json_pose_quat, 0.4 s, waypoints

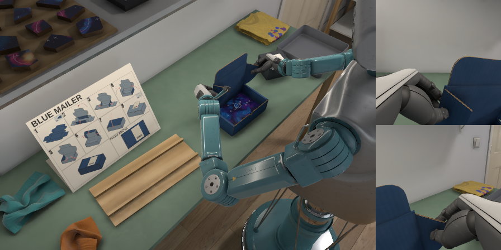R 483 -219 927, 63 39 -67, 55 -84 2, 0, tips 13 42 123, 20 52 125, 0 55 125. L 534 -5 927, -5 -79 -62, -100 6 0, 6, tips 13 -36 124, 22 -56 126, 4 -57 125. Base. Camera 36 785 1856, 39 -50 -77, -78 -63 1
{"right": {"position": [0.483, -0.219, 0.927], "rotation": [0.106, -0.875, -0.266, -0.390], "gripper": 0.000, "thumb": [0.013, 0.042, 0.123], "index": [0.020, 0.052, 0.125], "middle": [0.000, 0.055, 0.125]}, "left": {"position": [0.534, -0.005, 0.927], "rotation": [0.319, 0.616, -0.655, 0.300], "gripper": 0.006, "thumb": [0.013, -0.036, 0.124], "index": [0.022, -0.056, 0.126], "middle": [0.004, -0.057, 0.125]}, "base": [0.000, 0.000, 0.000]}

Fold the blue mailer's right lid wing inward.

{"right": {"position": [0.481, -0.197, 0.924], "rotation": [0.054, -0.905, -0.135, -0.400], "thumb": [0.021, 0.071, 0.108], "index": [0.019, 0.031, 0.115], "middle": [0.005, 0.041, 0.119]}, "left": {"position": [0.533, -0.008, 0.927], "rotation": [0.320, 0.615, -0.655, 0.301], "gripper": 0.000, "thumb": [0.015, -0.039, 0.123], "index": [0.021, -0.053, 0.124], "middle": [0.004, -0.055, 0.124]}}
